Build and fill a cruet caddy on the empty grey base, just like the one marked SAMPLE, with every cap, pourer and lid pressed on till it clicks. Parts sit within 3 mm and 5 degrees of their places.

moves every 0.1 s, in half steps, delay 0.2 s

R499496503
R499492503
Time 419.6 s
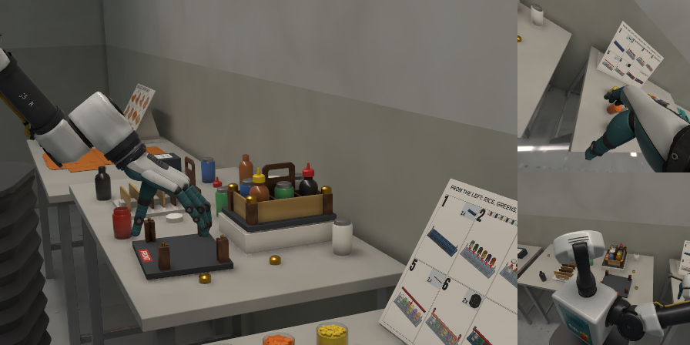C513 R458594543500600500600500504096t515488623i521606624m504606625r487607622l472604602e380495507

R499478503e498486497
R497466502e498472497
R497460502e500466496
R497476502e501480497
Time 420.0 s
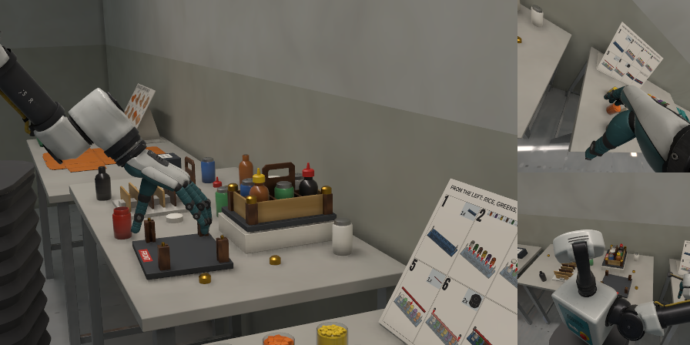C513 R458590543500600500600500504096t515488623i521606624m504606625r487607622l472604602e380491508

hold
hold
R499498503
hold
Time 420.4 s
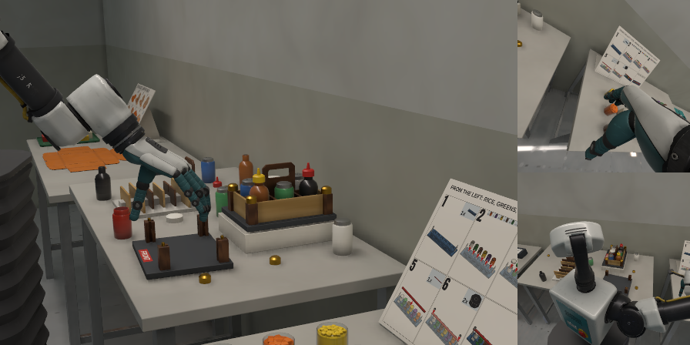C513 R458588543500600500600500504096t515488623i521606624m504606625r487607622l472604602e380488508

hold
hold
R499496503i501500500r500495501
Rm501500500r500472499l501485506
Ri502500500m502500500r501440477l505454502
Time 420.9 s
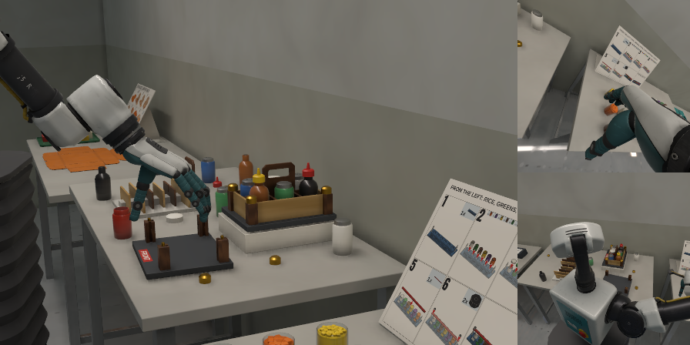C513 R458587543500600500600500504096t515488623i521606624m504606625r487606622l472604602e380488508

Rr502441452l507437478
Rr505466447l506453454
Rr503492468l504481457
Rr500500492l500499478
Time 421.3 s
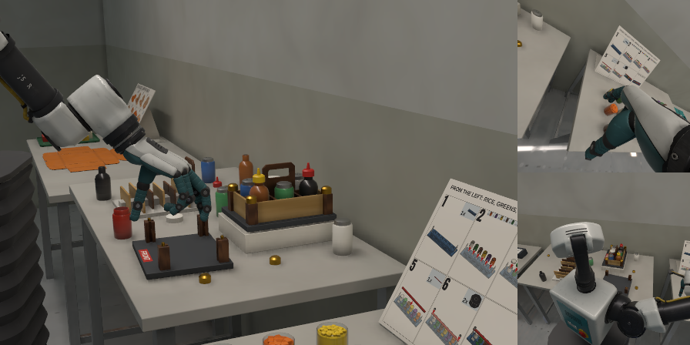C513 R458587543500600500600500504096t515488623i523606624m506606625r490540578l478540583e380488508

Rr500500498l501500496
Rr499501498l501501498
R500496500
R501494494497500499500l500500498
R504492488495500496500l500500499
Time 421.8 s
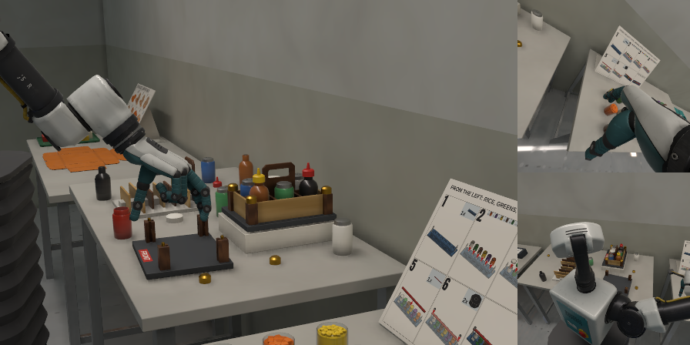C513 R458587543500600500600500504096t515488623i523606624m506606625r490540567l479539561e380488508

R506488480492500495500
R506486472491500496500
R507484467491502496500
R508484460488502496500
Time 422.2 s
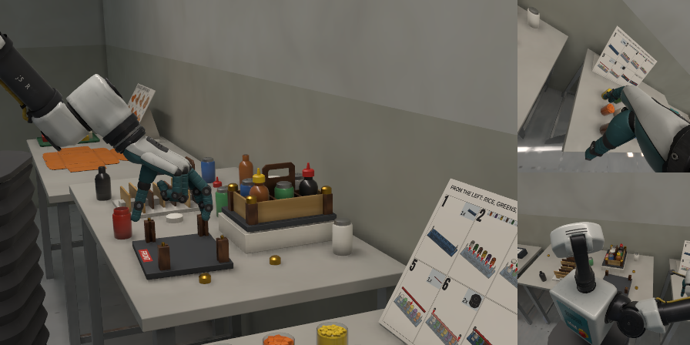C513 R459586539502600496600498504096t515488623i523606624m506606625r490541566l479539560e378489506

R508482452485500495500
R507482448483500496500
R504482443483502496500
R501480438483502499500
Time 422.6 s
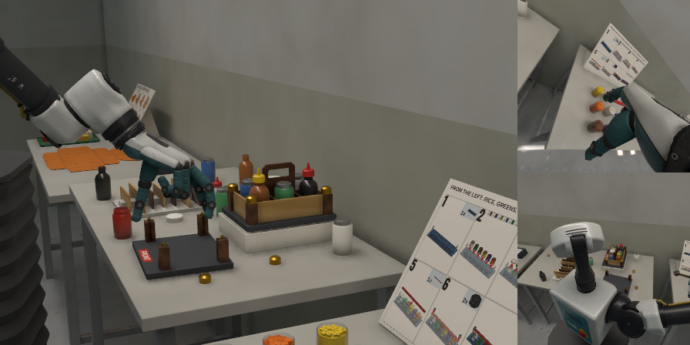C513 R461583529505599487600496504096t515488623i523606624m506606625r490541566l479539560e373491502

R495482432479502501500
R491484430479500504500
R486488429480500506500
R481492429480500510500
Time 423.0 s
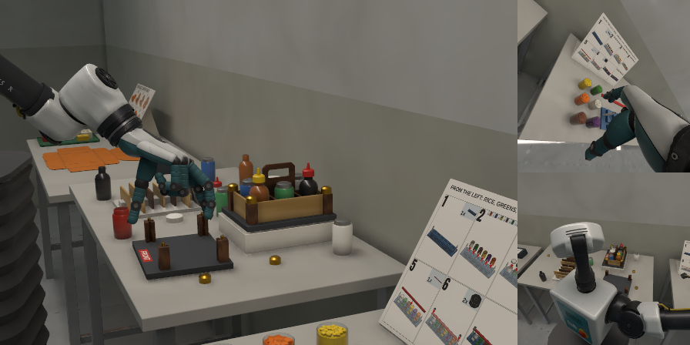C513 R461580514505596474600496503096t515488623i523606624m506606625r490541566l479539560e367496497

R476496432481500512500
R471498436482498516500
R465504437484496520500
R461510442488492522500
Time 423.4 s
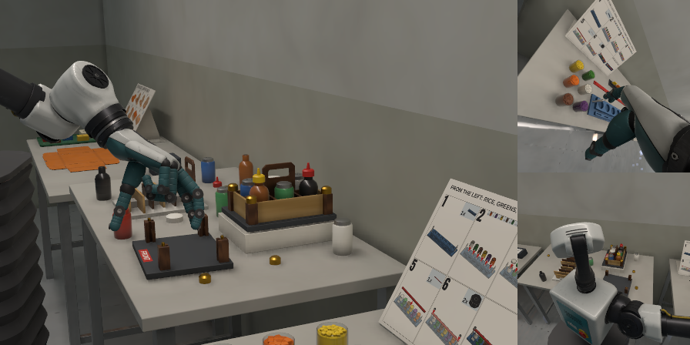C513 R457579498498592461600504504096t515488623i523606624m506606625r490541566l479539560e360504493

R459516450492488524500
R457520459493486526500
R456522468496482527500
R457526477500478526500
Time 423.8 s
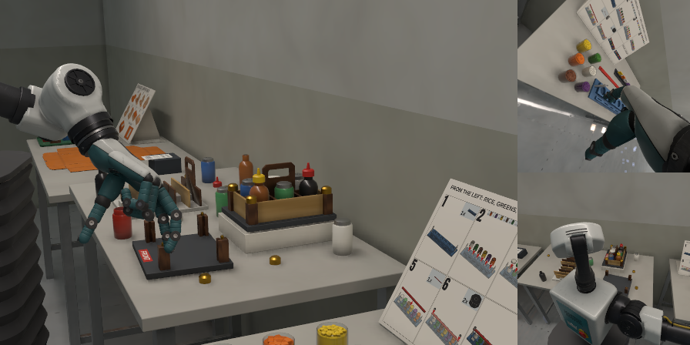C513 R448582485486588454597521510096t515488623i523606624m506606625r490541566l479539560e354514490

R460530485504474528500
R461534494507470526500
R466532503509468522500
R471536514513464520500e494554502
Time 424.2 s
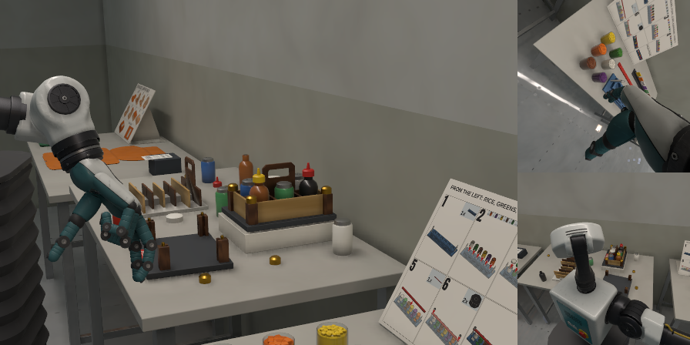C513 R439588480477584451588539526096t515488623i523606624m506606625r490541566l479539560e350526488

R474532519515460519500e496550505
R479532527517456515500
R485532533519454512500
R490530540520454509500
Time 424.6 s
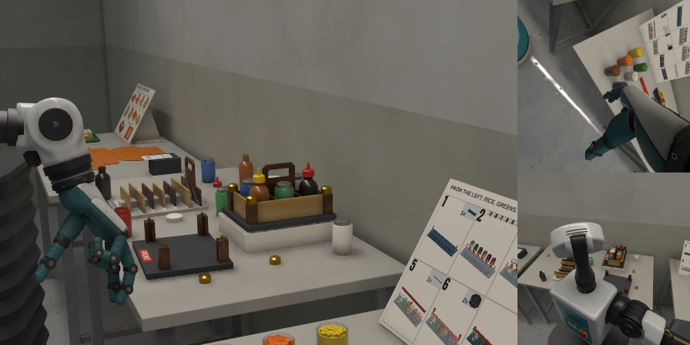C513 R433596483478586454571546553096t515488623i523606624m506606625r490541566l479539560e349537489

R495526544522454505500
R498524546523452502500
R501520549522452498500
R503518550521454496500
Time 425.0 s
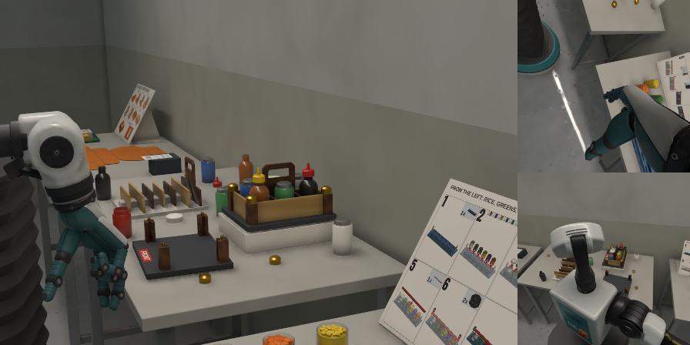C513 R432603492488592462545539581096t515488623i523606624m506606625r490541566l479539560e350549493

R506514551522454493500
R507512552521456492500
R508508550520460490500
R509504548520464490500
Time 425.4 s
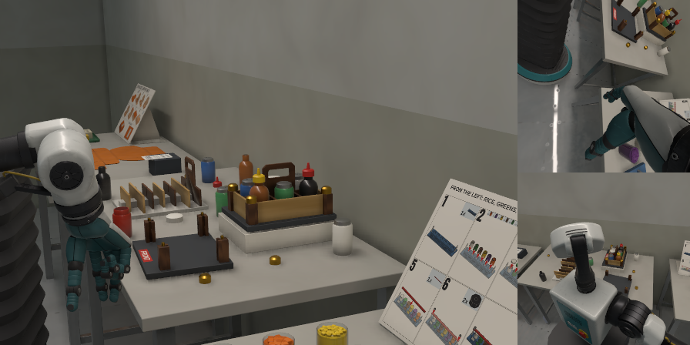C513 R433608503503597476515523596096t515488623i523606624m506606625r490541566l479539560e353558496

R510502546520466490500
R508500542517468489500
R507498538514472489500
R507498533512478490500
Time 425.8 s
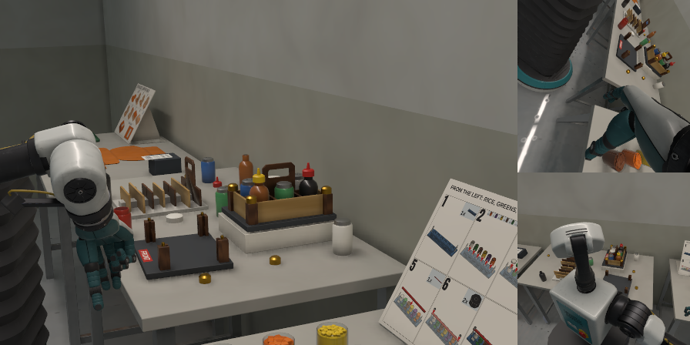C513 R436610513515599493489509599096t515488623i523606624m506606625r490541566l479539560e357564500

R507498529511482491500
R503496524510484494500
R502496518507488496500
R503496512502492496500
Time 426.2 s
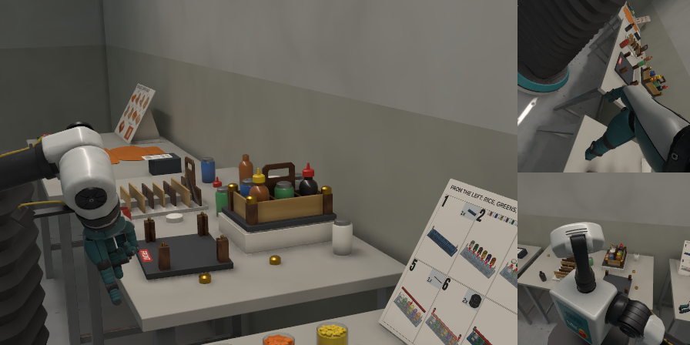C513 R438610520523597504474502596096t515488623i523606624m506606625r490541566l479539560e359567503

R500498507501496497500
hold
R499496503
hold
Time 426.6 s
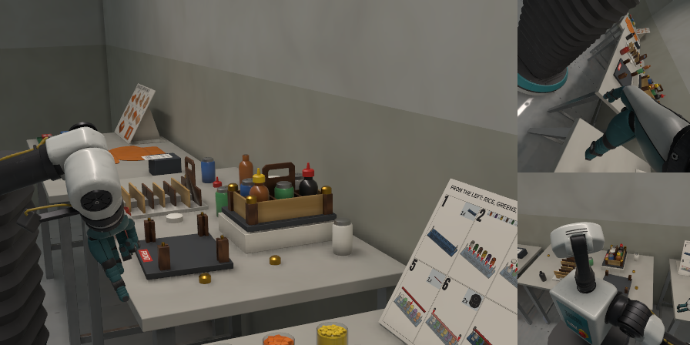C513 R438610522525597508469500595096t515488623i523606624m506606625r490541566l479539560e359568503

hold
R498498501
hold
B500501503
B501502508
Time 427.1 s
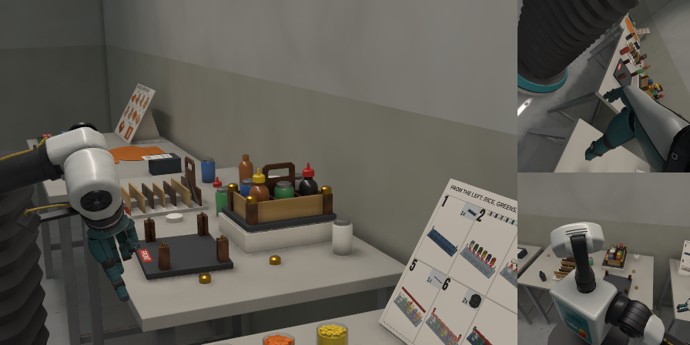C513 R438610522525597508469500595096t515488623i523606624m506606625r490541566l479539560e359568503

B502503515
B502504522
B502505528
B503506534
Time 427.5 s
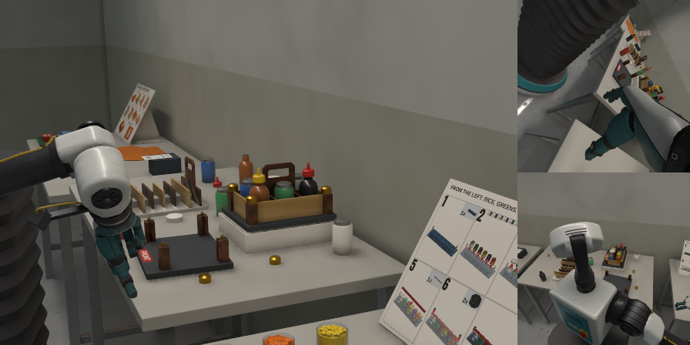C513 R443609528524597509465500594096t515488623i523606624m506606625r490541566l479539560e365568506

B504508540
B504509545
B504510551
B505511556
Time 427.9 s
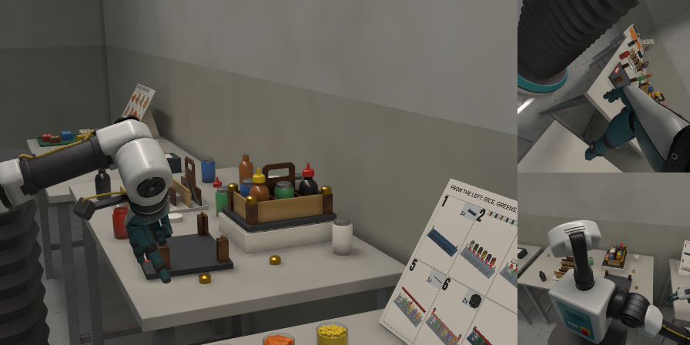C513 R454610544523597512454500589096t515488623i523606624m506606625r490541566l479539560e379568514

B506512561
B506512564
B506513569
B506514573
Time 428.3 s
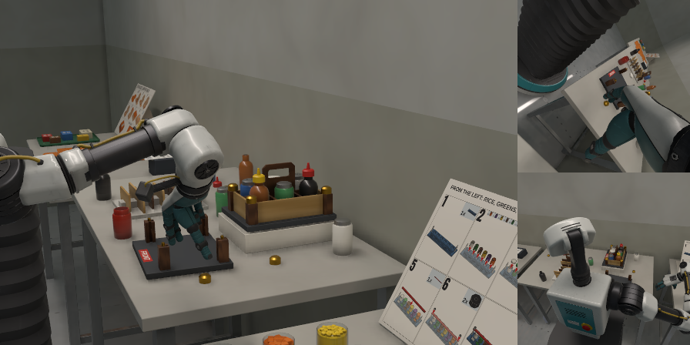C513 R467610573521597516438500579096t515488623i523606624m506606625r490541566l479539560e399568529

B506515575
B506516579
B506516580
B507516582
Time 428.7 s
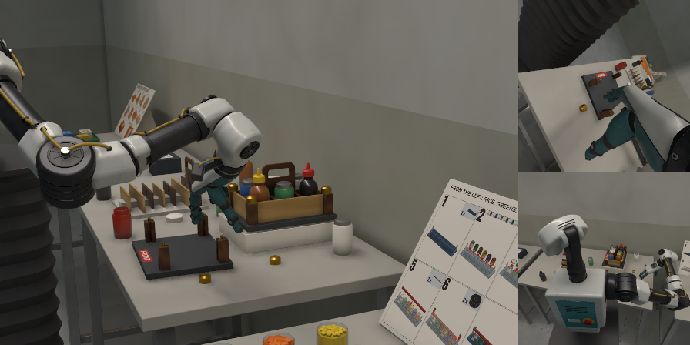C513 R476610611516597520422500562096t515488623i523606624m506606625r490541566l479539560e419568553

B507516583
B507516585
B507516583
B507517584
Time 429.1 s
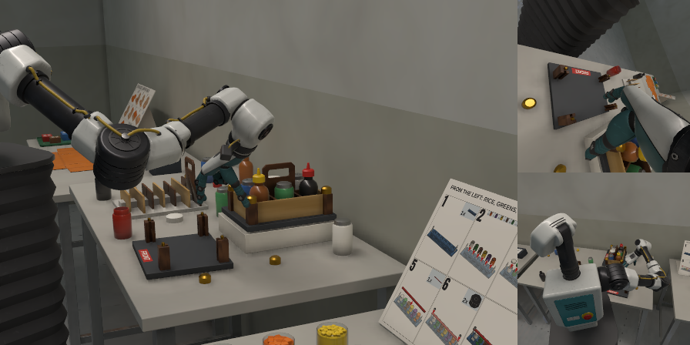C513 R475610654511597523409500541096t515488623i523606624m506606625r490541566l479539560e435568583

B507516582
B506516581
B506516579
B506515576
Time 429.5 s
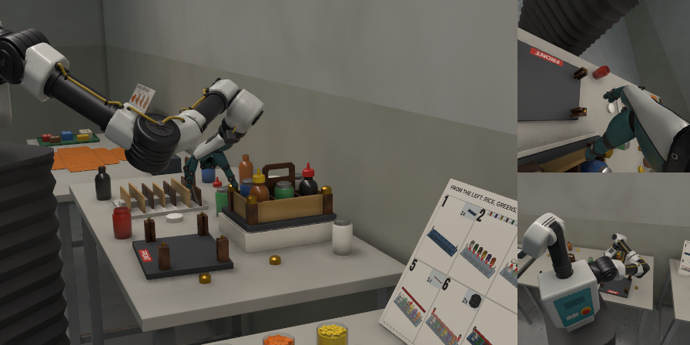C513 R463610696504597525401500516096t515488623i523606624m506606625r490541566l479539560e442568617

B506514573
B506513570
B506512566
B506512562
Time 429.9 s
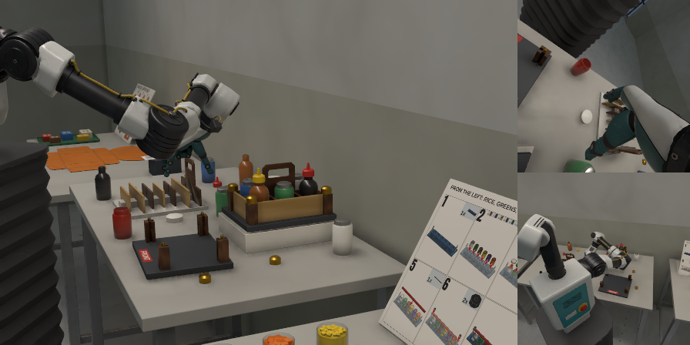C513 R444610729499597526400500494096t515488623i523606624m506606625r490541566l479539560e441568648

B505511557
B504510553
B504509547
B504509542
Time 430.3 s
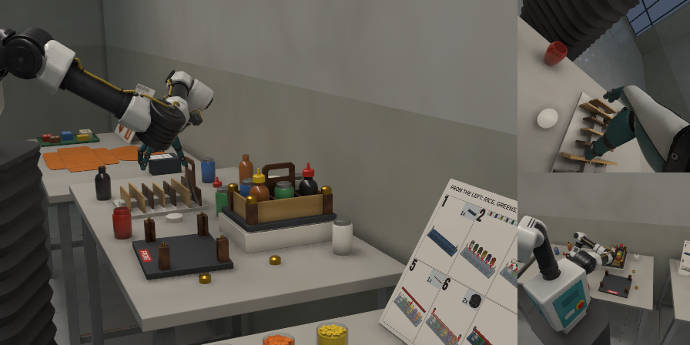C513 R424610752494597525403500476096t515488623i523606624m506606625r490541566l479539560e436568671

B503507536
B503506530
B502504523
B501503516
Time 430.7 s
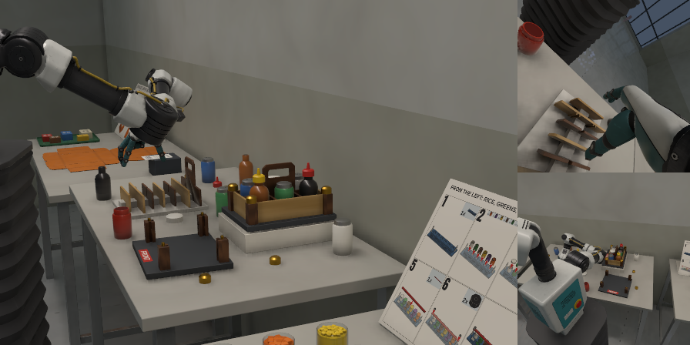C513 R409610764491597524406500465096t515488623i523606624m506606625r490541566l479539560e430568686

B501502511
hold
hold
hold
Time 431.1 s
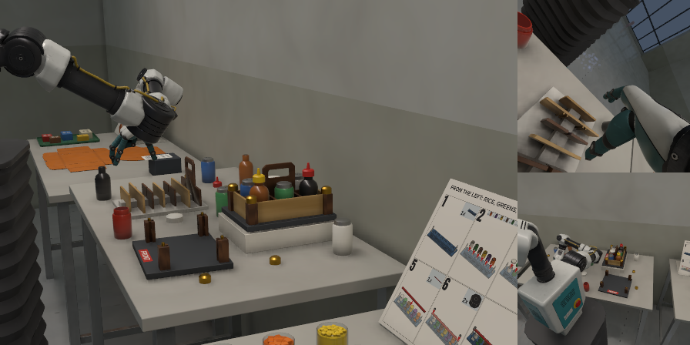C513 R404610767490597524408500462096t515488623i523606624m506606625r490541566l479539560e428568690

R493520500t500511501i500485501m500488500
R488542500500498500500
R487552501t500513501i501487500m500488500
R488546503t500512500i501489500m500488500
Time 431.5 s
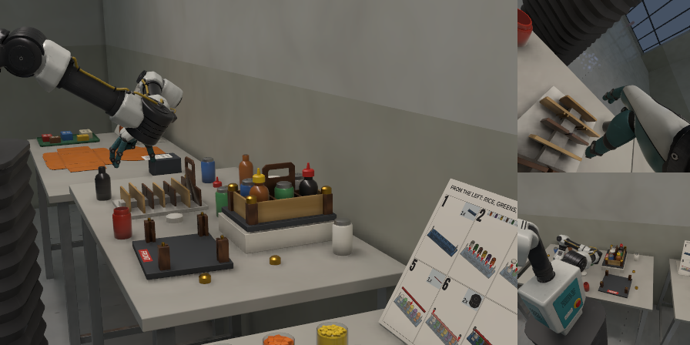C513 R403614767490597524408500461084t515496624i523593626m506597625r490541566l479539560e426571690

R491528501t500513500i500488500m500488500
Rt500512500i500488500m500488500
Rt500511500i500488500m500488500
Rt500510500i500488500m500488500
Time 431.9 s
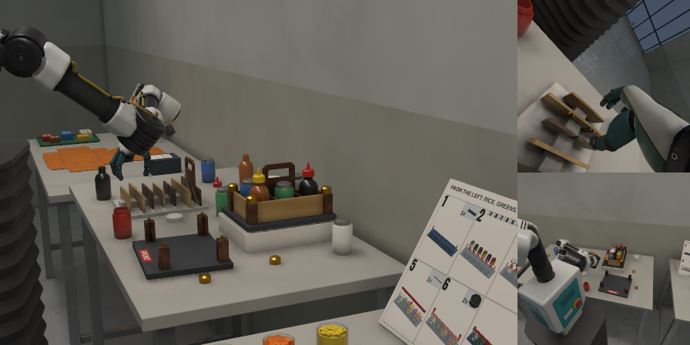C513 R402621768490597524408500461055t515511624i524579625m506583625r490541566l479539560e422576691

Rt500510500i500488500m500488500
Rt500510500i500489500m501488500
R496494500t500510500i500494500m501489500
Rt500510500i500496500m500494500
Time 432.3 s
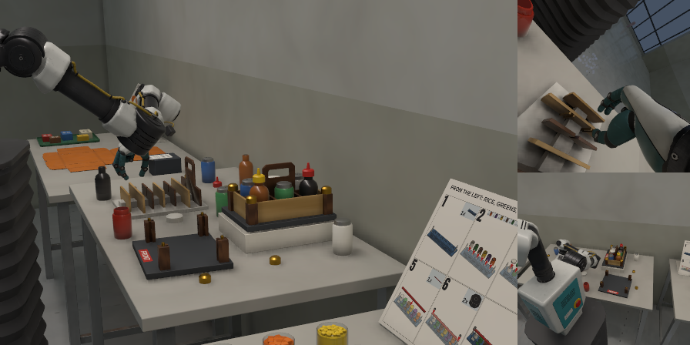C513 R402621768490597524408500461029t515523625i524565626m506568626r490541566l479539560e422576691

R494494499t500503499i500497499m500498499
Rt501513496i499492498m499493497r500500498l500500498
Rt500502499i500498499m500498499r500500499l501500500
Rt501511497i499496498m500495498r500500498l500500499
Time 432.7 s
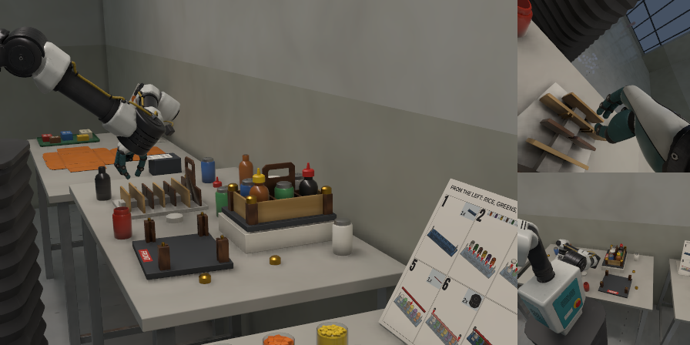C513 R401621768490597524408500461013t515532623i524559625m506561624r490541566l479539559e422576691

R504500495t501515495i499494498m500493498r500500497l501500497
R516506480500502500500t502516494m499493497l501500497
R521508473t499491503i501506502m500505502r500500502l500500502
R514504481500502500500r500500502l500500503
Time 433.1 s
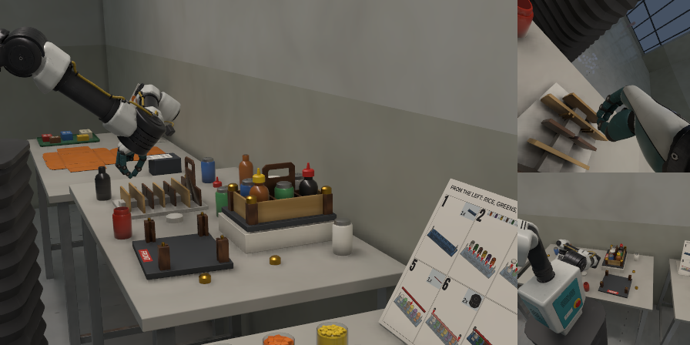C513 R403621766490597524408500462000t516545620i523554623m506553622r490540563l479539556e424574689

Rm501507503r500500502l500500502
Rr500500501l500500501
Rt500498501
hold
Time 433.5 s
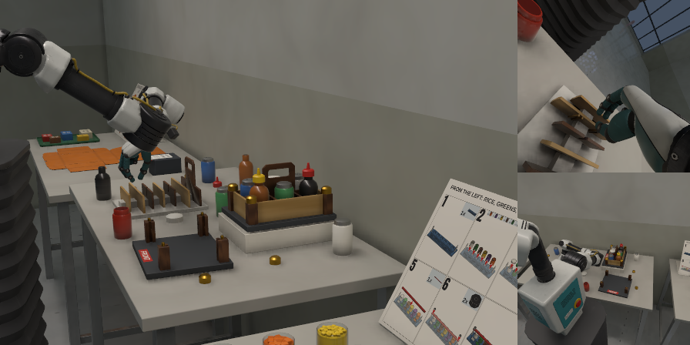C513 R405622764490597524407500463012t515534624i524560625m506561625r490540565l479539559e426573687

R497498499
R496516498
R496536498
R499544498
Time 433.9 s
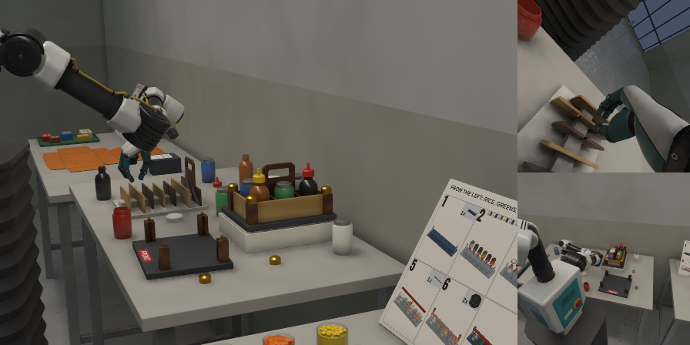C513 R405624764490597524407500462013t515532624i524560625m507561625r490540566l478539560e425573687

R498540501
R497524499500500500500
R497508499
hold
